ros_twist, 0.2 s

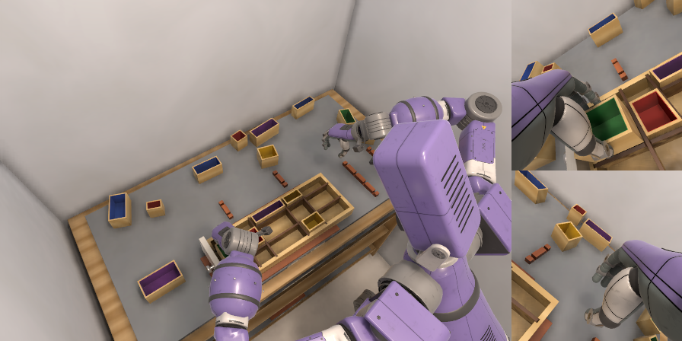R 495 -217 184, 0 0 -100, 100 0 0, 42, tips 12 23 124, 21 79 125, 4 80 125, -10 40 66. L 503 250 122, -9 -3 -100, -99 10 8, 55, tips 14 -14 126, 26 -83 126, 2 -85 126, -10 -40 66. Base. Camera 147 492 1104, 42 -40 -81, -69 -72 0

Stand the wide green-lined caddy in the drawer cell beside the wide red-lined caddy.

right_twist: {linear: {x: 0.000, y: 0.000, z: 0.000}, angular: {x: 0.00, y: 0.00, z: 0.00}}
right_gripper: {position: 0.042}
right_thumb: {thumb_x: 0.000, thumb_y: 0.000, thumb_z: 0.000}
right_index: {index_x: 0.000, index_y: 0.000, index_z: 0.000}
right_middle: {middle_x: 0.000, middle_y: 0.000, middle_z: 0.000}
right_ring: {ring_x: 0.000, ring_y: 0.000, ring_z: 0.000}
left_twist: {linear: {x: 0.011, y: 0.007, z: -0.015}, angular: {x: 0.00, y: 0.00, z: 0.00}}
left_gripper: {position: 0.041}
left_thumb: {thumb_x: 0.000, thumb_y: 0.000, thumb_z: 0.000}
left_index: {index_x: 0.000, index_y: 0.000, index_z: 0.000}
left_middle: {middle_x: 0.000, middle_y: 0.000, middle_z: 0.000}
left_ring: {ring_x: 0.000, ring_y: 0.000, ring_z: 0.000}
cmd_vel: {linear: {x: 0.000, y: 0.000}, angular: {z: 0.00}}
